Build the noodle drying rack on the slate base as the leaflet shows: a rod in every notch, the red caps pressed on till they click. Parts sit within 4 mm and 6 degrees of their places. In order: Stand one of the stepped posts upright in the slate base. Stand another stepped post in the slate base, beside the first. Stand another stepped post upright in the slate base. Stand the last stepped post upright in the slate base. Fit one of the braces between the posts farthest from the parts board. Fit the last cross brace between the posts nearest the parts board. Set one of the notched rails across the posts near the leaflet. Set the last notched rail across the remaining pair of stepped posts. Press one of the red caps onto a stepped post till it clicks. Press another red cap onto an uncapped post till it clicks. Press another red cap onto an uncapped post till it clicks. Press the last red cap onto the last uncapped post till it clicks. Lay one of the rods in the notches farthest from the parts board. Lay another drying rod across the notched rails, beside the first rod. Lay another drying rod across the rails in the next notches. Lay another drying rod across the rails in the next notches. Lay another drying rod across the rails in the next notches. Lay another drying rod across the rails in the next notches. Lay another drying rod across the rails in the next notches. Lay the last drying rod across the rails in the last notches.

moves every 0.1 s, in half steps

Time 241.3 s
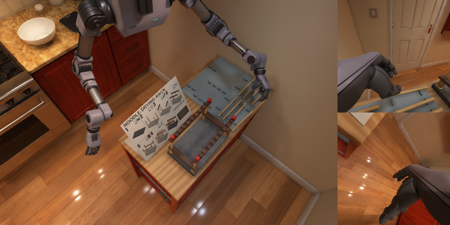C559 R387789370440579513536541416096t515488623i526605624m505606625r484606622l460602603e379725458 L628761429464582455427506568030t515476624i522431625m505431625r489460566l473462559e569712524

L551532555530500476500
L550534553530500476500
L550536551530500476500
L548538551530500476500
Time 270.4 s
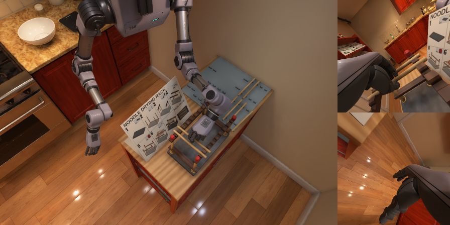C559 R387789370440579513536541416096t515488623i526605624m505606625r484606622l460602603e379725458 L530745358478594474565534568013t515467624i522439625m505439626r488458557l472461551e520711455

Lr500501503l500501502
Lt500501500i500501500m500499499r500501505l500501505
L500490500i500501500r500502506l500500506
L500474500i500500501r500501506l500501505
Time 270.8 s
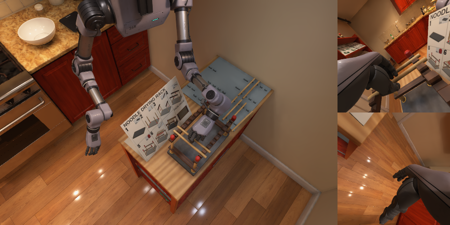C559 R387789370440579513536541416096t515488623i526605624m505606625r484606622l460602603e379725458 L530745358478594474565533568017t514470624i522438625m505437625r488459560l473462554e520711455

L505470506i500499500l500501504
L516476516r500500503
L532486535
L548494553
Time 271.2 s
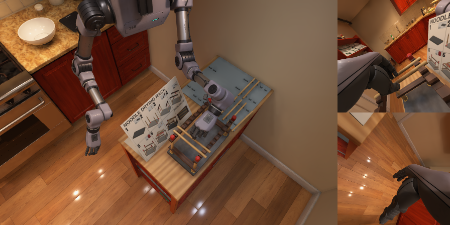C559 R387789370440579513536541416096t515488623i526605624m505606625r484606622l460602603e379725458 L532739361479594474565534568018t514470624i522437625m505437625r489460565l473463559e522713457

L557500560500496500500
L557504560502490500500
L559508562506484501500
L568510569508476501500
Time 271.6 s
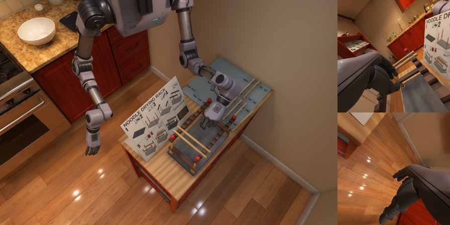C559 R387789370440579513536541416096t515488623i526605624m505606625r484606622l460602603e379725458 L546739375480595474560532573018t514470624i522437625m505437625r489460566l473463559e529719468

L575512576508470499500
L573516574510468499500
L573518572510468499500
L575520572510466497500
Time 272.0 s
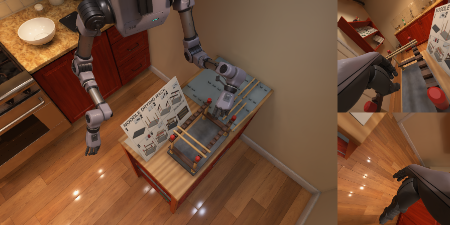C559 R387789370440579513536541416096t515488623i526605624m505606625r484606622l460602603e379725458 L563743392487596477540526588018t514470624i522437625m505437625r489460566l473463559e537726486

L573522572512464497500
L571524570512466497500
L572526570510466497500
L575528572510464497500
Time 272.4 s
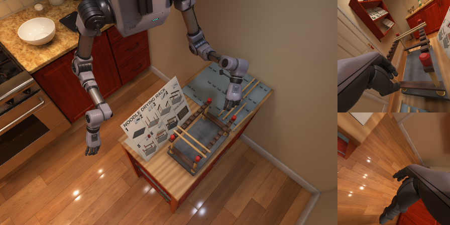C559 R387789370440579513536541416096t515488623i526605624m505606625r484606622l460602603e379725458 L580748408495598483516518597018t514470624i522437625m505437625r489460566l473463559e545727504

L572530570510464497500
L572532570508464499500
L573534572506464499500
L571536570506466499500
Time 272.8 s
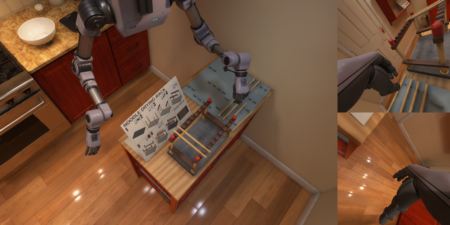C559 R387789371440579513536541416096t515488623i526605624m505606625r484606622l460602603e379725458 L596755424499599488488512599018t514470624i522437625m505437625r489460566l473463559e552724521

L570538568506466499500
L572538570506464501500
L572538570504466502500
L570540568504466502500
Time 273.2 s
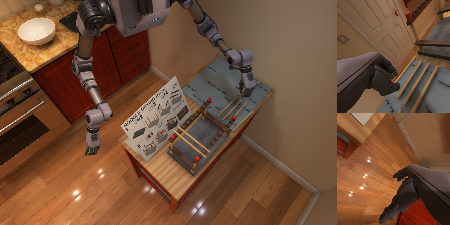C559 R387789371440579513536541416096t515488623i526605624m505606625r484606622l460602603e379725458 L612763440501600492463508593018t514470624i522437625m505437625r489460566l473463559e558718534

L571544572506466501500
L569544571506468501500
L569546571506468501500
L566544567506468501500
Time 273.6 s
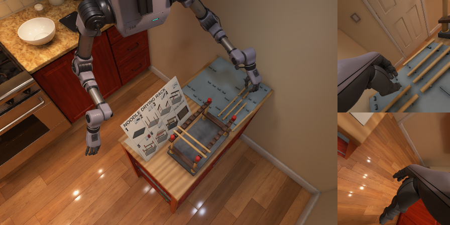C559 R387789371440579513536541416096t515488623i526605624m505606625r484606622l460602603e379725458 L628773456500600497441503580018t514470624i522437625m505437625r489460566l473463559e562714539

L559542560506472499500
L546534547504480500500
L534528536504488500500
L530526531
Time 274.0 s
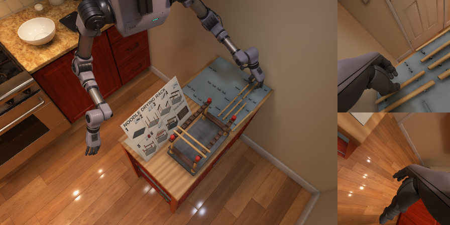C559 R387789371440579513536541416096t515488623i526605624m505606625r484606622l460602603e379725458 L639781467500600500428500570018t514470624i522437625m505437625r489460566l473463559e564713538

L520528520
L507528509
L500520500
L500508498
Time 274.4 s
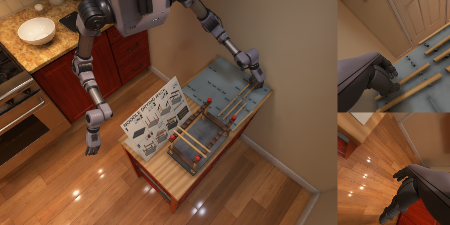C559 R387789370440579513536541416096t515488623i526605624m505606625r484606622l460602603e379725458 L641786470500600500428500570018t514470624i522437625m505437625r489460566l473463559e564714536

L500502500
hold
hold
L500510500
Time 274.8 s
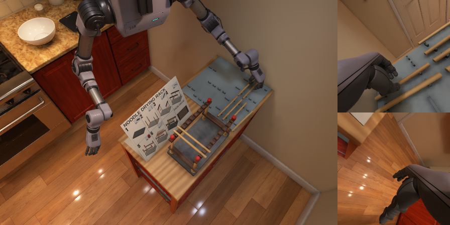C559 R387789371440579513536541416096t515488623i526605624m505606625r484606622l460602603e379725458 L641787470500600500428500570018t514470624i522437625m505437625r489460566l473463559e563714535

L498524502
L498530500
L498532500
L500524500
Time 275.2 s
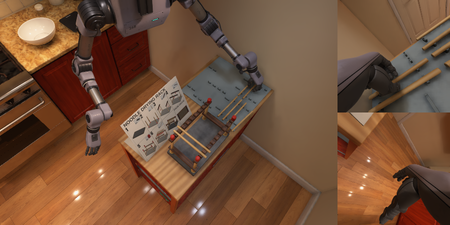C559 R387789370440579513536541416096t515488623i526605624m505606625r484606622l460602603e379725458 L641792470500600500428500570018t514470624i522437625m505437625r489460566l473463559e562716532

hold
hold
Li500499500
Lt501496500i500503500m500503500
Lt501495500i500504500m500504500
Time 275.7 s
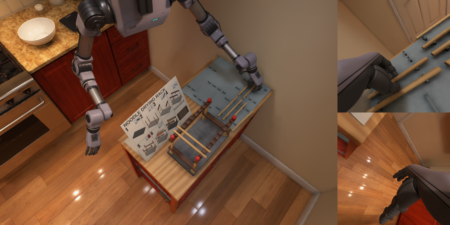C559 R387789370440579513536541416096t515488623i526605624m505606625r484606622l460602603e379725458 L641794470500600500428500570015t515468624i522438625m505438625r489460566l473463559e562717531

Lm500504500
Lt500496500i500504500m500505500
Lt500496500m500499500
Lt500499500i500501500m500501500
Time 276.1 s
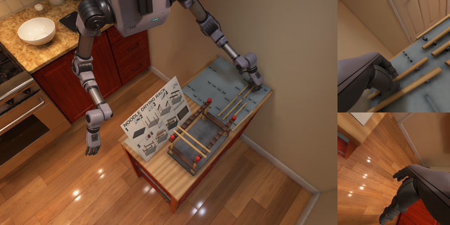C559 R387789370440579513536541416096t515488623i526605624m505606625r484606622l460602603e379725458 L641794470500600500428500570010t515465625i522441626m505440626r489460566l473463559e562717531

Lt501491497i500504499m500504498r500500499l500499499
Lt502483493i499508497m500509496r500500497l500500497
Lt502480492i499510496m500510495
Lr500500497l500500498
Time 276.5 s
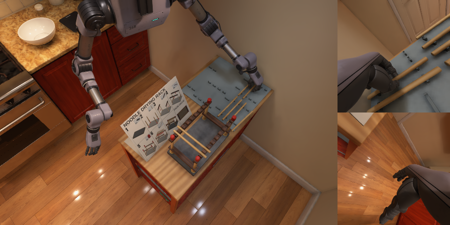C559 R387789370440579513536541416096t515488623i526605624m505606625r484606622l460602603e379725458 L641794470500600500428500570007t515463624i521441625m505441625r489460563l473463557e562717531

L500490500t502481493i499511496m500511496r500500497l500500498
L500474500l500500498
L498464496m500510496r500500497l500500498
L493464493t503480492r500499497l500499498
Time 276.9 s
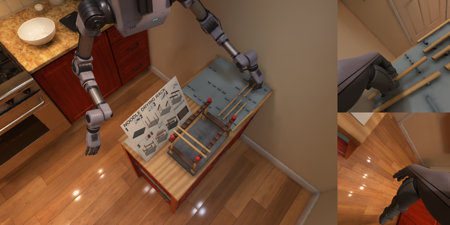C559 R387789371440579513536541416096t515488623i526605624m505606625r484606622l460602603e379725458 L641789470500600501428500570007t515463624i521442625m505442625r489460560l473463555e562715534

L484468484
L475468473498502500500r500499498l500499498
L465462462498508500500
L457456455496516500500r500499498l500499498
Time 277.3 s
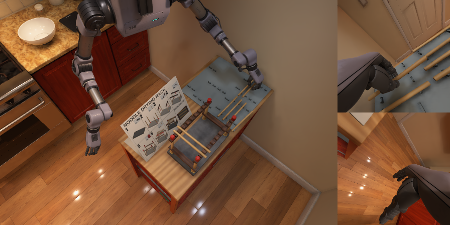C559 R387789370440579513536541416096t515488623i526605624m505606625r484606622l460602603e379725458 L635781464501600500430501571007t515463624i521441625m505442625r488459557l473461553e562715537

L450448447494524501500
L445442442494528503500
L443440440492530503500
L441440438492532503500
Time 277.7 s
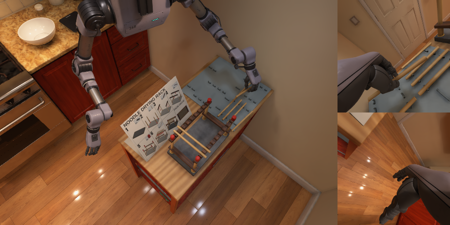C559 R387789370440579513536541416096t515488623i526605624m505606625r484606622l460602603e379725458 L622767450499600494448504585007t515463624i521441625m505442625r488458556l472461551e562714539

L439440439492534503500
L441440438493534505500
L438440437493536505500
L438440435491536505500
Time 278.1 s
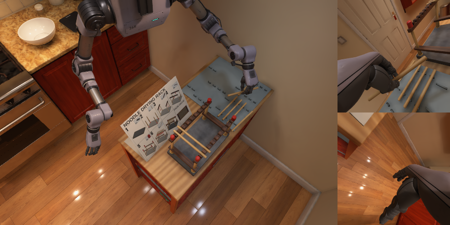C559 R387789370440579513536541416096t515488623i526605624m505606625r484606622l460602603e379725458 L608754436495599490472508596006t515463624i521441625m505442625r488458556l472461551e563715535

L438444437491534505500
L436444435491534505500
L434446435490534503500
L434448433490534503500
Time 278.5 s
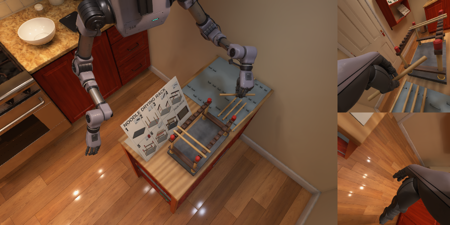C559 R387789371440579513536541416096t515488623i526605624m505606625r484606622l460602603e379725458 L593742422490598485497515599006t515463624i521441625m505442625r488458556l472461551e562718524

L432452433490534501500
L434456433490532501500
L430460432490532501500
L430466432490530499500
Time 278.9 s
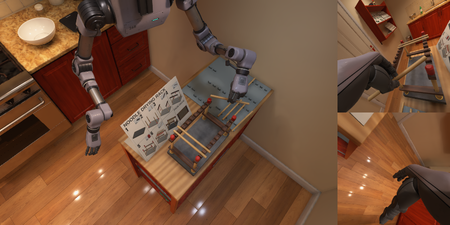C559 R387789370440579513536541416096t515488623i526605624m505606625r484606622l460602603e379725458 L578733407485597481521522595006t515463624i521441625m505442625r488458556l472461551e555723505

L429472430490528497500
L427476428490528497500
L427484426492530497500
L427492426492530497500
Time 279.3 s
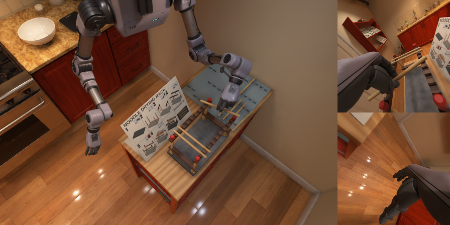C559 R387789370440579513536541416096t515488623i526605624m505606625r484606622l460602603e379725458 L562729391483596477542528586006t515463624i521441625m505442625r488458556l472461551e542723484

L427500428490528497500
L427508426490528497500
L431514429492526499500
L436520431494526499500
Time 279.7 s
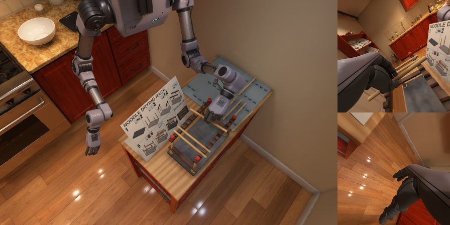C559 R387789370440579513536541416096t515488623i526605624m505606625r484606622l460602603e379725458 L546731374479594475560533573006t515463624i521441625m505442625r488458556l472461551e531718467

L445524442494520499500
L457524455496510498500
L468522467
L477520474500500500500
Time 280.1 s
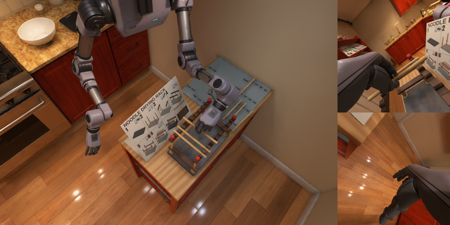C559 R387789370440579513536541416096t515488623i526605624m505606625r484606622l460602603e379725458 L537736365478594475565534568006t515463624i521441625m505442625r488458556l472461551e525714459

L486524485
L495526494
L500518502
L502508502
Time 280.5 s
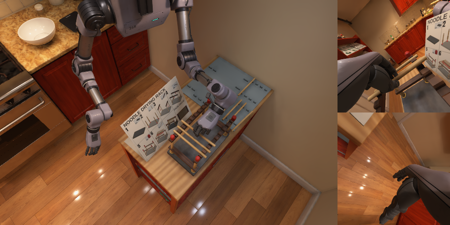C559 R387789371440579513536541416096t515488623i526605624m505606625r484606622l460602603e379725458 L535740364478594475565534568006t515463624i521441625m505442625r488458556l472461551e524713459

hold
hold
hold
L500504500498502500500
L500510500
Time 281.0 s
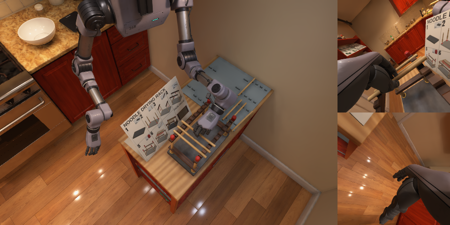C559 R387789370440579513536541416096t515488623i526605624m505606625r484606622l460602603e379725458 L535741364477594474566534567006t515463624i521441625m505442625r488458556l472461551e524714459

L500520500500502498500
L500524500
L500516500500500500500t502481493i499511496r500499500l500499499
hold
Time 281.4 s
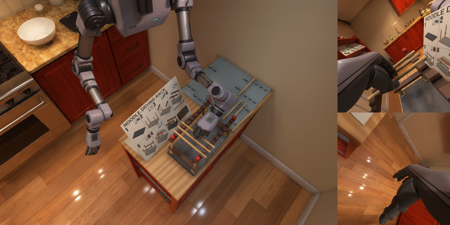C559 R387789371440579513536541416096t515488623i526605624m505606625r484606622l460602603e379725458 L536745364478594474566534567007t515463624i521441625m505442625r488457556l472460551e524714459

hold
Lt501485495i499508497m500507497
Lt500495498i500503499m500503499
Lt500501500i500499500m500499500
hold
Li500499500m500499500
Lt500501500i500499500m500499500
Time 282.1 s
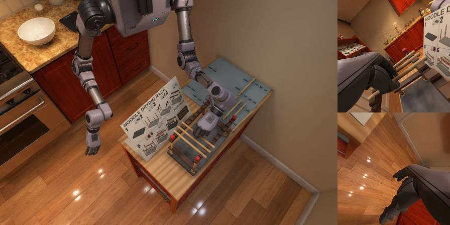C559 R387789370440579513536541416096t515488623i526605624m505606625r484606622l460602603e379725458 L536745364478594474566534567010t515465624i522440625m505440626r488457556l472460550e524714459

Lt500503500i500497500m500497500
Li500497500m500497500
Lt500503500i500498500r500501501l500501501
Lr500502505l500501504
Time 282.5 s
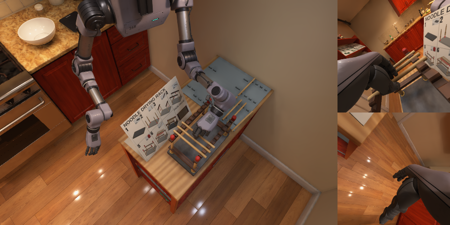C559 R387789370440579513536541416096t515488623i526605624m505606625r484606622l460602603e379725458 L536745364478594474566534567016t515468624i522437625m505437626r488458556l472460551e524714459

L500498500r500503507l500501505
L500484500r500502507l500501505
L502470502r500501505l500501505
L509474509r500500503
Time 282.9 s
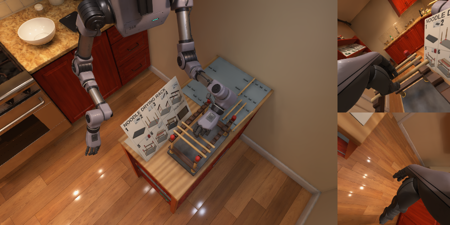C559 R387789370440579513536541416096t515488623i526605624m505606625r484606622l460602603e379725458 L536741364478594474566534567017t515469624i522437625m505437626r489460564l473462557e524714459

L518486518r500500502l500501503
L527496529500498500500
L535504538502494502500
L549510555504484502500
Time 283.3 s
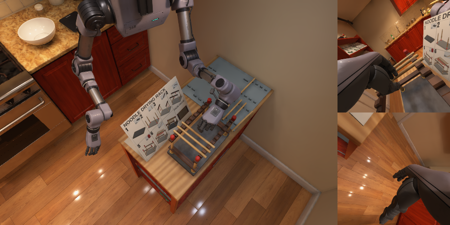C559 R387789370440579513536541416096t515488623i526605624m505606625r484606622l460602603e379725458 L541740370478594474565534568017t515469624i522437625m505437626r489460566l473462559e528717464

L560514568506476501500
L565516577508472501500
L570516581508468501500
L569518579506468501500
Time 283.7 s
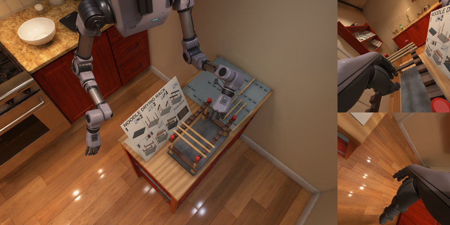C559 R387789370440579513536541416096t515488623i526605624m505606625r484606622l460602603e379725458 L556743386483595475548530582017t515469624i522437625m505437626r489460566l473462559e534725481

L570522581508466501500
L570522583508466503500
L568522581508468503500
L570524581508466501500
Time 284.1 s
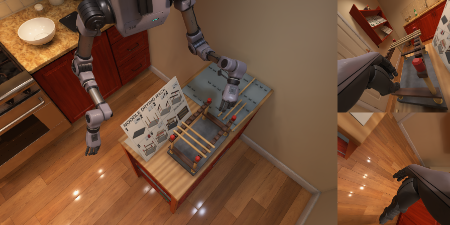C559 R387789371441579513536541416096t515488623i526605624m505606625r484606622l460602603e379725458 L574749407488597478522524594017t515469624i522437625m505437626r489460566l473462559e543728502

L568524581508466501500
L568524583508466501500
L568526581508466501500
L568528581510464501500
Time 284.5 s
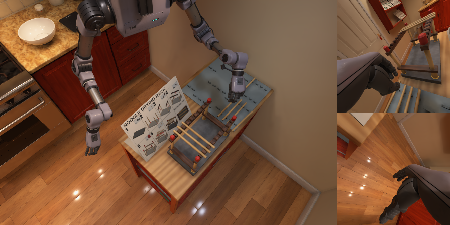C559 R387789371441579513536541416096t515488623i526605624m505606625r484606622l460602603e379725458 L589754425493598482495518598017t515469624i522437625m505437626r489460566l473462559e552724525

L567528579510466499500
L567528577510466499500
L567530579510464499500
L567532579510464499500
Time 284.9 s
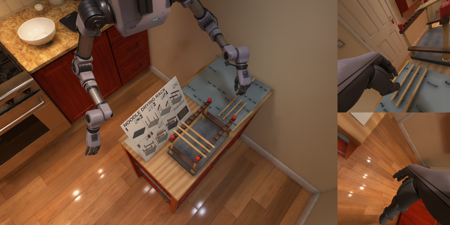C559 R387789370440579513536541416096t515488623i526605624m505606625r484606622l460602603e379725458 L604761443497599488469511595017t515469624i522437625m505437626r489460566l473462559e559715541

L567534579510464499500
L569536577510464499500
L569540577510464499500
L567540573510464499500
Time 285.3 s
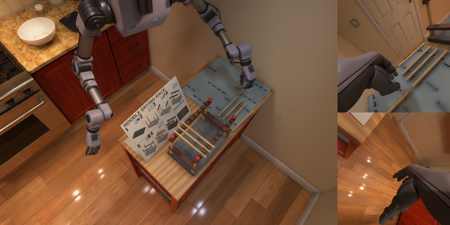C559 R387789371440579513536541416096t515488623i526605624m505606625r484606622l460602603e379725458 L620769460499600494445504583017t515469624i522437625m505437626r489460566l473462559e563708550

L567544571510466499500
L559544562508470499500
L548542551506476499500
L537540540504486500500
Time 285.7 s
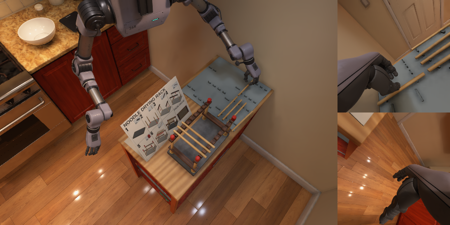C559 R387789370440579513536541416096t515488623i526605624m505606625r484606622l460602603e379725458 L632778473500600499429500570017t515469624i522437625m505437626r489460566l473462559e563707550

L527542529
L516540516
L507536505
L500524500
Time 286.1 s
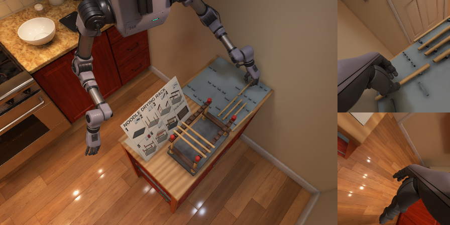C559 R387789370440579513536541416096t515488623i526605624m505606625r484606622l460602603e379725458 L635786476499600500428500570017t515469624i522437625m505437626r489460566l473462559e562711546

hold
hold
hold
L500514502
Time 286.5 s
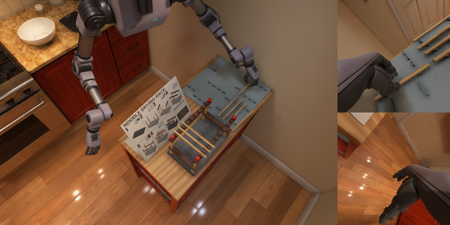C559 R387789371440579513536541416096t515488623i526605624m505606625r484606622l460602603e379725458 L635786476500600500428500570017t515469624i522437625m505437626r489460566l473462559e561711546

L500528504502498500500
L498532502
L500528500
L500518500
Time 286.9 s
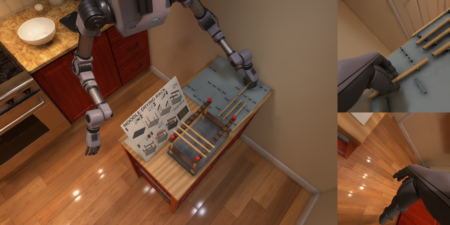C559 R387789370440579513536541416096t515488623i526605624m505606625r484606622l460602603e379725458 L635793476500600501428499569017t515469624i522437625m505437626r489460566l473462559e559715542

hold
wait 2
Lt500497500i500503500m500504500
Lt500496500i500505500m500506500
Lt500496500
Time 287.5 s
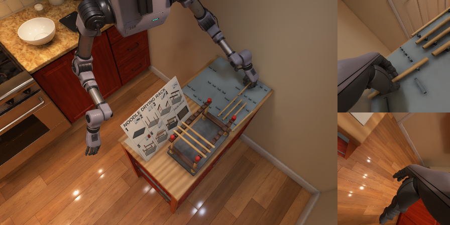C559 R387789370440579513536541416096t515488623i526605624m505606625r484606622l460602603e379725458 L635794476500600501428500569013t515467624i522439625m505440626r489460566l473462559e559715541

Lt500496500i499505500m500501499
Lt500498500i500501500
Lt501493498i500504499m500506498r500500499l500500499
Lt501486495i499508497m500510497r500500497l500500498
